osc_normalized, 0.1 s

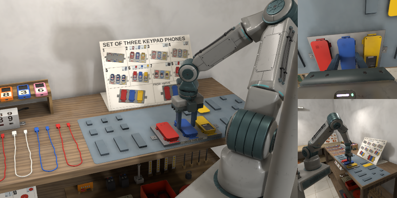R 397 -202 35, 0 -1 -100, -47 -88 1, 49. Base. Camera -242 778 716, 58 -68 -44, -76 -65 2

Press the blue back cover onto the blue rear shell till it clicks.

[0.001, -0.002, 0.003, -0.007, -0.008, -0.001, -0.17, 0.000, 0.000, 0.000]
